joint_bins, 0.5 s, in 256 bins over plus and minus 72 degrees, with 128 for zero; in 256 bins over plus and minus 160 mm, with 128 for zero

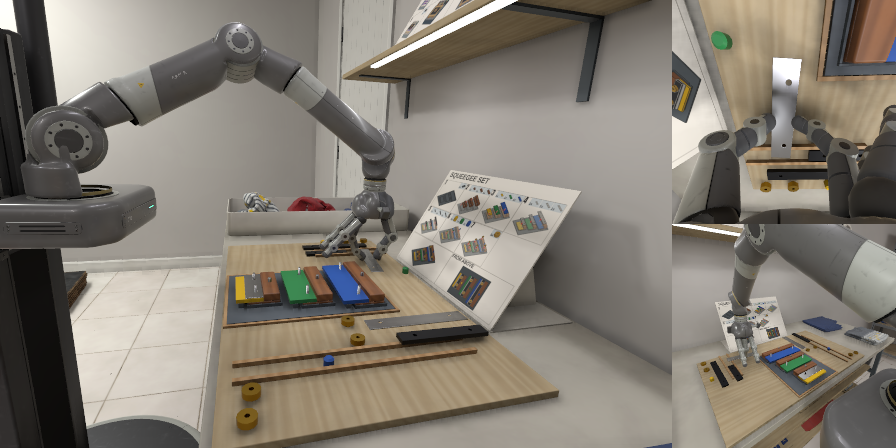R joints -27 54 -26 78 12 63 155, 703 145 39, 0 6 -100, -100 -2 0, 21, tips 0 -23 176, 30 125 157, 0 21 178, -30 124 157. Torso joints 733. Base. Camera 449 -776 341, 16 96 -23, 99 -16 4

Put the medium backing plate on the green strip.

128 128 128 128 128 128 128 0 128 133 128 128 128 128 128 121 128 128 128 128 128 128 128 128
